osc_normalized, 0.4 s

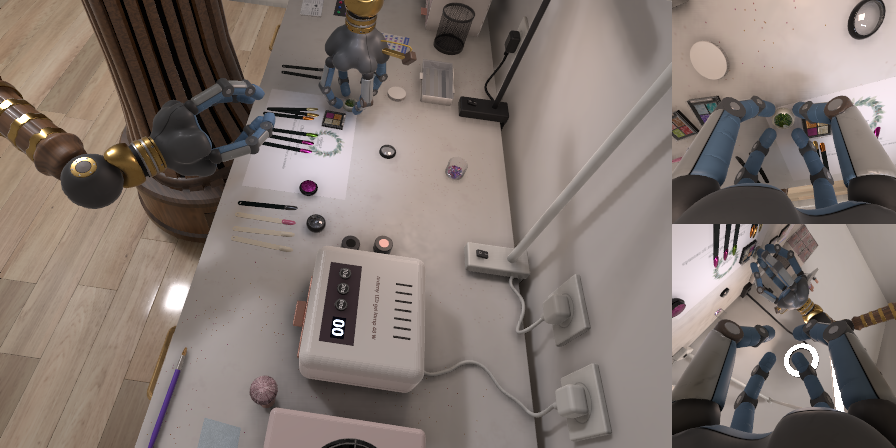R 614 -95 917, 0 100 0, 0 0 100, 43, tips 0 -31 179, 31 0 179, 0 31 178, -31 0 179. L 568 174 780, 0 0 -100, 96 -27 0, 42, tips 0 31 179, 31 0 179, 0 -31 179, -31 0 179. Camera 1131 -360 1442, -40 38 -84, 61 79 7

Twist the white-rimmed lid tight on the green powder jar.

[0.000, 0.000, 0.000, 0.000, 0.000, 0.000, 0.56, 0.000, 0.000, 0.000, 0.000, 0.000, 0.000, 0.000, 0.000, 0.000, 0.000, 0.000, 0.000, -0.018, -0.005, -0.004, 0.000, 0.000, 0.000, 0.57, 0.000, 0.000, 0.000, 0.000, 0.000, 0.000, 0.000, 0.000, 0.000, 0.000, 0.000, 0.000]
